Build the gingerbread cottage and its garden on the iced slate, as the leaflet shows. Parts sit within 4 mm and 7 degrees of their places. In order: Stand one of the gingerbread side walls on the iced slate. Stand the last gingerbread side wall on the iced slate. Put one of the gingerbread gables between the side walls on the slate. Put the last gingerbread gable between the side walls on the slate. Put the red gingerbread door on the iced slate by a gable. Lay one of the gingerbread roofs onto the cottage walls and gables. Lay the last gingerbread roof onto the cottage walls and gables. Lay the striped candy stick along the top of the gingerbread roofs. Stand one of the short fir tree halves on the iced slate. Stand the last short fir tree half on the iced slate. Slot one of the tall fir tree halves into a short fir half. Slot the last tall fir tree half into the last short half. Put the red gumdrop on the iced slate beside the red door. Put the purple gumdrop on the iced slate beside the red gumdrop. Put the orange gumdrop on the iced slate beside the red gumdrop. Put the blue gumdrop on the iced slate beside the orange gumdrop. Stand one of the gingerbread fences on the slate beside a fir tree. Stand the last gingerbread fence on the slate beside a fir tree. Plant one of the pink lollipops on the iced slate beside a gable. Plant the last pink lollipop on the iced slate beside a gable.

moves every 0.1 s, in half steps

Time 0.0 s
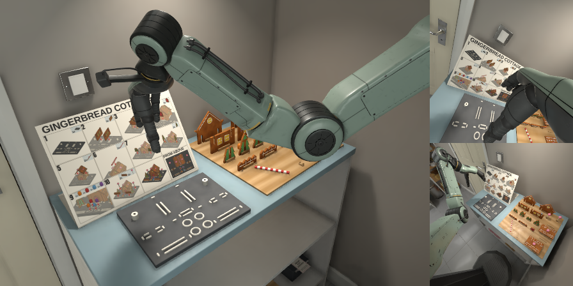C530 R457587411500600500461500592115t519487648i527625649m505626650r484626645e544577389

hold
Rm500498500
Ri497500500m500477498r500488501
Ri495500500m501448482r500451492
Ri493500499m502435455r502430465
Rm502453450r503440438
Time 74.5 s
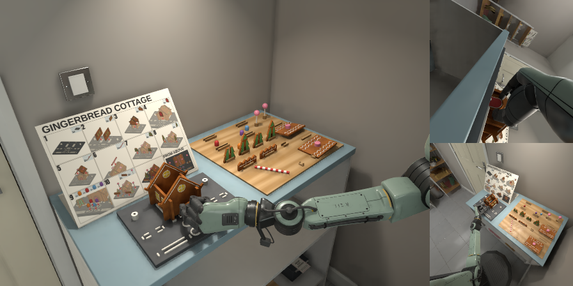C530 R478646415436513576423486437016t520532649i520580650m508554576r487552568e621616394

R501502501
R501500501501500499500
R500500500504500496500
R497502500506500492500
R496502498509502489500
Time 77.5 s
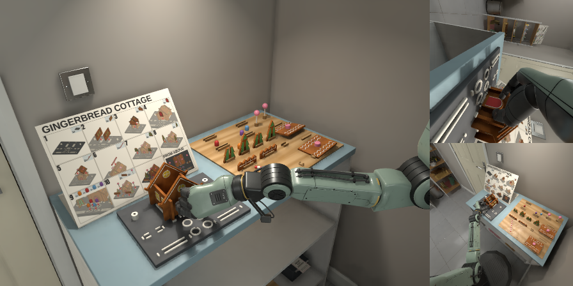C530 R475644417443544569421494439016t520532649i520580650m508554576r487552568e617616394

R506498494511500517500
R507502496511500517500
R506504497510500513500
R504502496507500510500
R503500497505500509500
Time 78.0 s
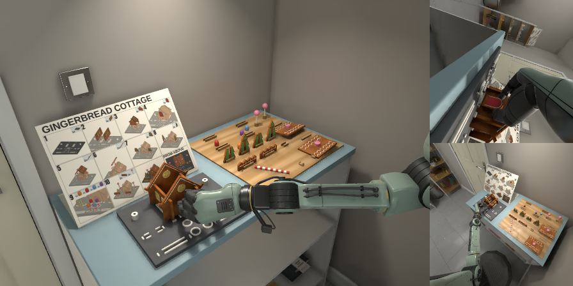C530 R476644416438530572422489438016t520532649i520580650m508554576r487552568e620616394

R504502499505502509500
R503502497505500509500
R503502497505500509500
R504502499505500509500
R503502497505500509500
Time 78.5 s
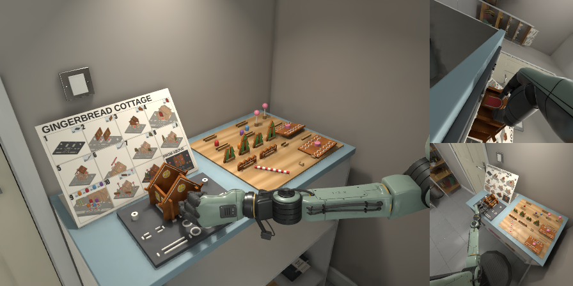C530 R477644415436521574423486438016t520532649i520580650m508554576r487552568e621616394

R503500497507500507500
R503500497507500507500
R501500499503500506500
hold
R500500500
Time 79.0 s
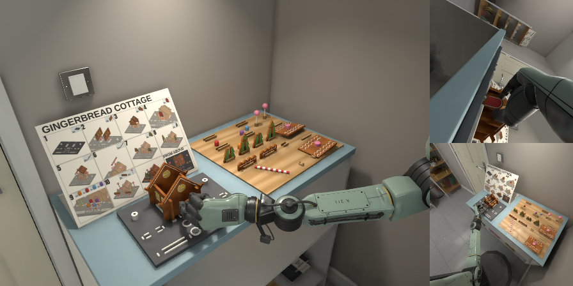C530 R477644415435515574424484437016t520532649i520580650m508554576r487552568e622616394

hold
hold
R500502500503500500500
R500504500504500502500
R500504500506500500500
R501504499506500500500
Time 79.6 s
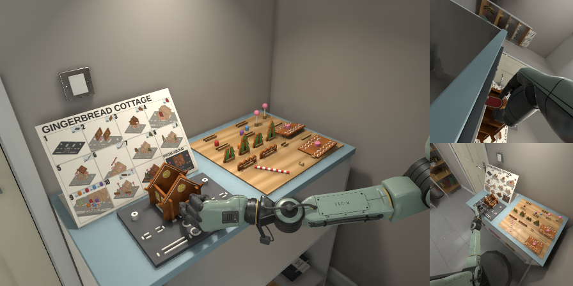C530 R477645415435513575424486437016t520532649i520580650m508554576r487552568e621616394

R501506499504500499500
R501508501
R501508501
hold
hold
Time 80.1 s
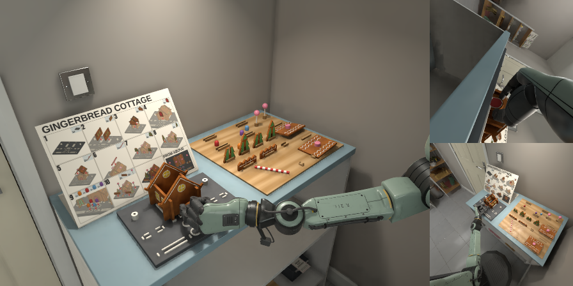C530 R478646415435512575424487436016t520532649i520580650m508554576r487552568e621616394

R501500501
hold
R499502501503500497500
R497502500507500493500
R497502497509500489500
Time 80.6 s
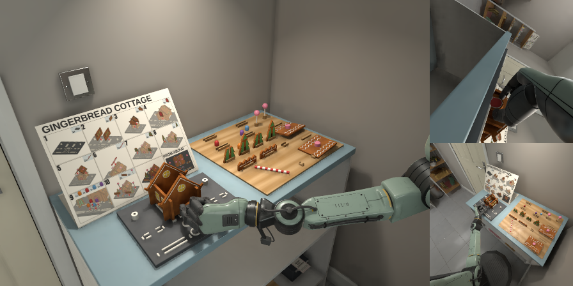C530 R478646415435511575424491436016t520533649i520580650m508554576r487552568e621616394

R496502496509500489500
R497502497506500492500
R500500497
R500498500496500496500
R497498503492500494500
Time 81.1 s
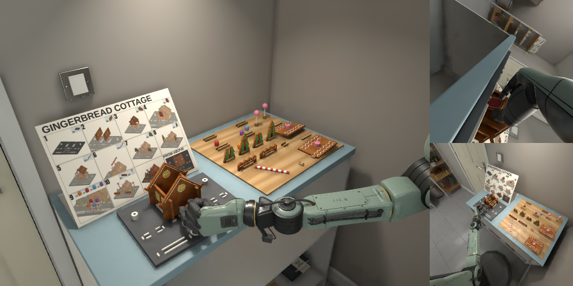C530 R477647414436513576423498436016t520533649i520580650m508554576r487552568e621616394

R497496503490500493500
R498496504490500493500
R497498506490500493500
R496498504490500493500
R496498507489502491500
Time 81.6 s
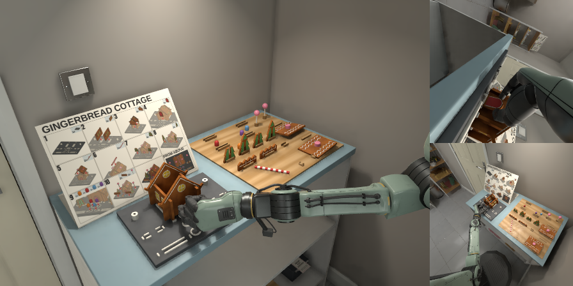C530 R477646415437524574423498436016t520533649i520580650m508554576r487552568e620616394

R496498507489500491500
R496498507488500490500
R494500508485500487500
R493500510482500487500
R493502510481500485500
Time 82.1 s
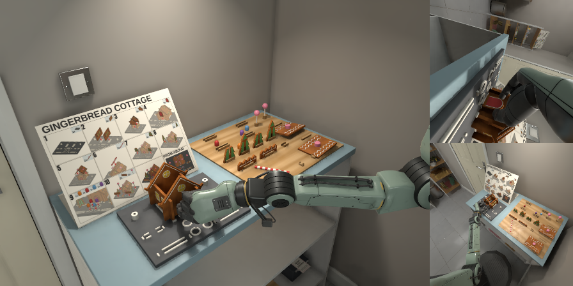C530 R475645416441540570423497437015t519533648i520581650m508554576r487552568e617616394

R493502510482500484500
R496506507488500490500
hold
R499500501500500500500
hold
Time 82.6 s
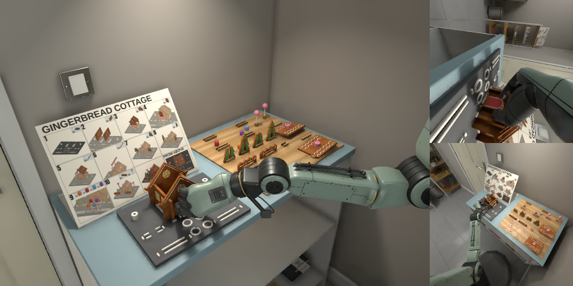C530 R475645417443549566423496437015t519533649i520580650m508554576r487552568e615616395

hold
hold
hold
hold
R501498499504502504500
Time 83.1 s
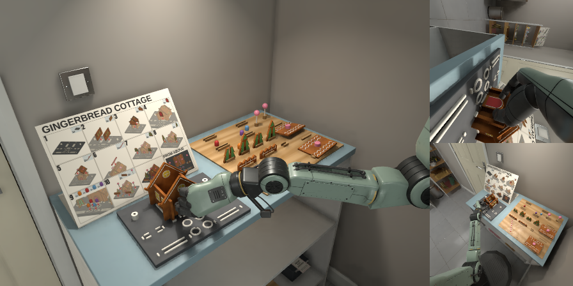C530 R474645418443549566423496437015t519533649i520580650m508554576r487552568e614616395

R506496497510502513500
R507498496511502517500
R507500496511502517500
R506500494512502516500
R504502496510500513500
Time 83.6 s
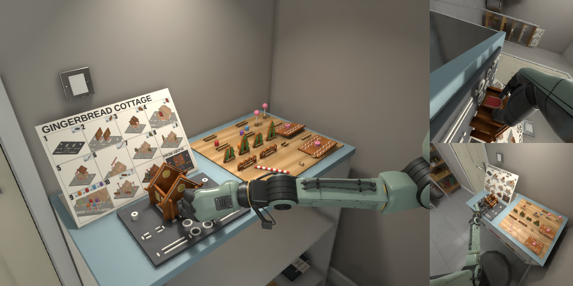C530 R476644417439533572422492438016t520533649i520580650m508554576r487552568e619616394

R503502497507500510500
R503502497507500510500
R503500497507500510500
R504502499505502509500
R503502497507502507500
